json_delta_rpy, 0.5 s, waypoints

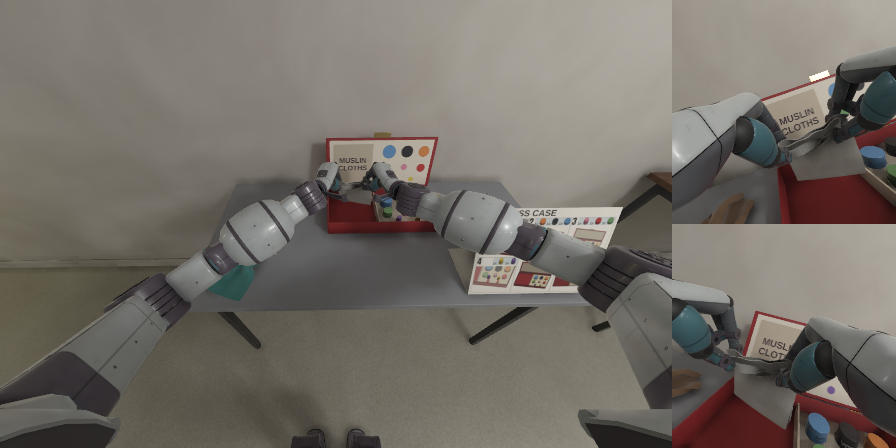R 823 -115 194, 50 40 -77, 84 0 55, 0, tips 21 46 155, 24 68 156, 9 55 79. L 822 -9 192, 51 -30 -80, -85 -1 -53, 0, tips 20 -46 155, 25 -66 155, 9 -56 79. Base. Head 0 48. Camera 126 0 733, 67 0 -74, 0 -100 0

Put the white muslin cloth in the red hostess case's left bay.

{"right": {"position": {"x": 82.6, "y": -0.2, "z": -71.9}, "rotation": {"roll": -0.1, "pitch": -1.5, "yaw": -0.4}, "thumb": {"thumb_x": 0.9, "thumb_y": 16.8, "thumb_z": -5.8}, "index": {"index_x": 2.8, "index_y": -16.5, "index_z": -5.7}, "middle": {"middle_x": 0.0, "middle_y": -0.3, "middle_z": 0.3}}, "left": {"position": {"x": 81.9, "y": 1.3, "z": -72.5}, "rotation": {"roll": -0.3, "pitch": -1.8, "yaw": 0.1}, "thumb": {"thumb_x": 2.0, "thumb_y": -20.3, "thumb_z": -6.6}, "index": {"index_x": 1.7, "index_y": 16.7, "index_z": -6.2}, "middle": {"middle_x": 0.0, "middle_y": -0.2, "middle_z": 0.6}}, "base": {"forward": 0.1, "left": 0.0, "turn_left": 0.0}, "head": {"pan": 0.1, "tilt": 0.0}}
